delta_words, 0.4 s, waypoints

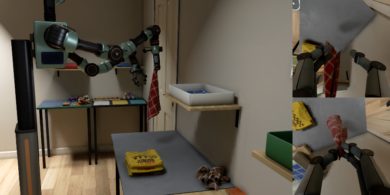R 73 112 1699, 12 99 9, 8 -10 99, 0, tips 0 -5 146, 12 6 146, -12 4 147. L -32 238 1884, 33 91 -25, 77 -11 63, 40, tips 0 29 145, 12 -28 147, -12 -27 147. Base. Camera 1413, 0 18 98, 100 -1 0

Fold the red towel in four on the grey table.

R left 3 up 1 away 5 tipnear 1 ccw 13 tipright 1t500525485i500482491m500479488 L right 1 down 27 near 10 tipnear 5 ccw 2 tipright 3 open 1t500500500i500500500m500500500 B500500500
